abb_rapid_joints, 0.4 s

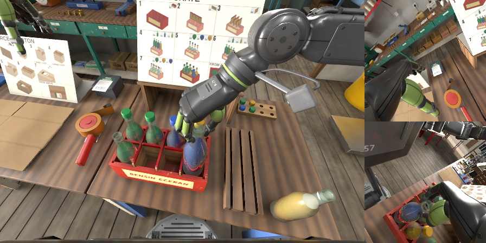R joints 115 43 -96 124 129 -55 -30, 296 -35 305, 0 0 -100, -25 97 0, 19, tips 15 29 124, 24 62 125, 6 63 126, -10 43 56, -22 42 51. L joints 106 63 -70 87 81 -91 23, 522 388 416, 0 0 -100, -100 -1 0, 96, tips 15 12 123, 21 -106 124, 4 -106 125, -13 -107 122, -28 -104 102. Torso joints 458. Base. Head 0 52. Camera 99 2 601, 62 0 -79, 0 -100 0
T_ROB_R: MoveAbsJ [115.2,42.7,-96.4,124.0,128.7,-55.3,-30.4], vmax, fine, tool0;
T_ROB_R: g_MoveTo 18.5;
T_ROB_R: Set_thumb [14.6,29.2,124.1];
T_ROB_R: Set_index [23.6,62.5,125.4];
T_ROB_R: Set_middle [6.5,62.9,125.7];
T_ROB_R: Set_ring [-9.9,43.0,56.2];
T_ROB_R: Set_little [-21.8,41.5,51.0];
T_ROB_L: MoveAbsJ [105.6,63.3,-69.8,87.2,80.5,-90.6,22.6], vmax, fine, tool0;
T_ROB_L: g_MoveTo 96.0;
T_ROB_L: Set_thumb [15.1,12.0,123.1];
T_ROB_L: Set_index [21.1,-105.6,124.2];
T_ROB_L: Set_middle [4.0,-106.2,125.3];
T_ROB_L: Set_ring [-12.5,-106.9,121.5];
T_ROB_L: Set_little [-28.1,-104.4,102.2];
Set_torso [458.4];
Set_base [0.0,0.0,0.0];
Set_head [0.1,51.6];

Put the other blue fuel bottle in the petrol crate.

T_ROB_R: MoveAbsJ [109.8,43.3,-102.8,127.2,120.5,-48.0,-31.5], vmax, fine, tool0;
T_ROB_R: g_MoveTo 3.5;
T_ROB_R: Set_thumb [16.6,53.2,116.0];
T_ROB_R: Set_index [21.5,49.8,121.1];
T_ROB_R: Set_middle [6.0,50.2,120.3];
T_ROB_R: Set_ring [-10.1,42.9,56.0];
T_ROB_R: Set_little [-21.4,41.6,51.3];
T_ROB_L: MoveAbsJ [105.7,63.3,-69.7,87.1,80.5,-90.7,22.5], vmax, fine, tool0;
Set_torso [457.5];
Set_head [0.0,51.5];
